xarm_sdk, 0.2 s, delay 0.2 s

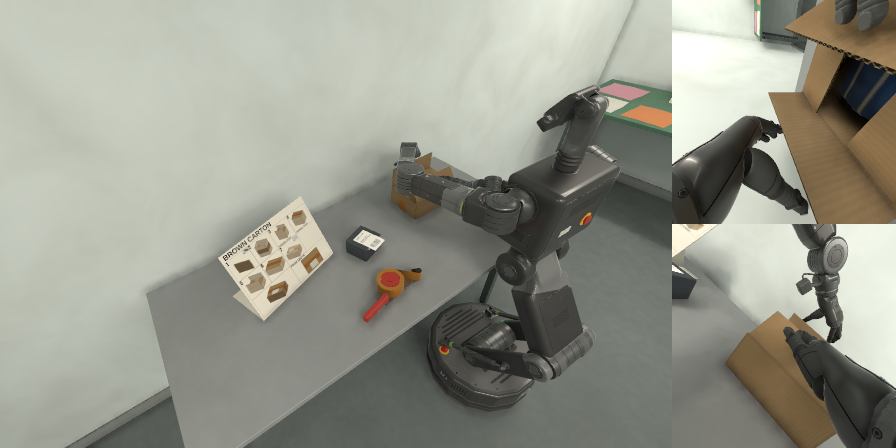R 436 -27 909, 43 20 -88, 80 37 48, 30, tips 55 104 74, 27 144 97, 4 154 102, -18 145 98, -40 123 85. L 697 -2 995, 70 4 -71, -5 100 0, 96, tips 15 13 123, 21 -106 124, 4 -107 125, -13 -106 121, -29 -105 102. Base. Camera -394 950 1876, 67 -32 -67, -50 -86 -8
right.set_servo_cartesian([435.6, -27.3, 909.2, 151.6, 0.1, 114.9])
right.set_gripper_position(262)
right.move_thumb(55.4, 104.1, 74.3)
right.move_index(26.7, 143.6, 96.7)
right.move_middle(4.2, 153.7, 101.6)
right.move_ring(-17.7, 144.7, 97.7)
right.move_little(-39.8, 122.6, 85.1)
left.set_servo_cartesian([696.8, -1.6, 994.6, 179.9, 44.7, -177.2])
left.set_gripper_position(850)
left.move_thumb(14.6, 12.6, 122.9)
left.move_index(21.0, -106.1, 124.0)
left.move_middle(3.6, -106.7, 124.8)
left.move_ring(-13.0, -106.2, 121.2)
left.move_little(-28.5, -104.6, 102.1)
base.move(0.0, 0.0, 0.0)

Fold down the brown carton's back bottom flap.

right.set_servo_cartesian([436.3, -28.4, 907.1, 151.6, 0.1, 114.9])
right.set_gripper_position(259)
right.move_thumb(55.2, 103.9, 74.3)
right.move_index(26.7, 143.7, 96.6)
right.move_middle(4.9, 153.2, 101.8)
right.move_ring(-17.8, 144.7, 97.8)
right.move_little(-39.7, 122.4, 85.6)
left.set_servo_cartesian([696.7, -1.8, 994.8, 179.9, 44.7, -177.3])
left.move_thumb(14.9, 11.8, 123.6)
left.move_index(21.0, -106.2, 124.4)
left.move_middle(4.4, -106.3, 124.9)
left.move_ring(-13.0, -106.3, 121.1)
left.move_little(-28.3, -104.1, 102.8)
